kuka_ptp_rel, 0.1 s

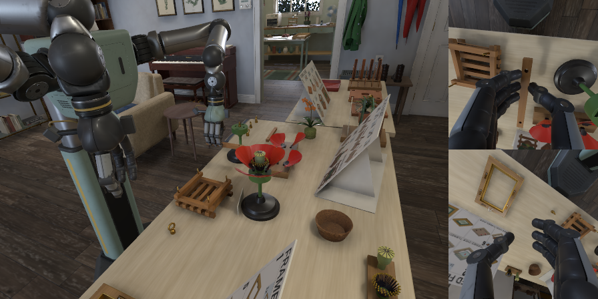R joints 139 48 -135 99 -80 29 4, 524 -371 321, 1 0 -100, -59 81 0, 30, tips 0 -25 145, 23 23 147, 0 23 147, -23 23 147. L joints 100 41 -107 117 -71 4 78, 459 142 153, 0 -12 -99, -3 99 -12, 10, tips 0 17 145, 23 -11 146, 0 -11 146, -23 -12 146. Torso joints 745. Base. Camera 919 -648 607, -42 77 -48, 89 44 -7

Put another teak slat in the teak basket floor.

R: PTP_REL {A1 0.01, A2 -0.11, A3 0.10, A4 0.11, A5 -0.02, A6 0.01, A7 0.21}
R: GRIP(29.8)
L: PTP_REL {A1 0.00, A2 0.21, A3 -0.03, A4 0.07, A5 0.05, A6 -0.01, A7 -0.15}
L: GRIP(0.0)
SET_base({forward -0.3, left -6.9, turn_left 0.73})
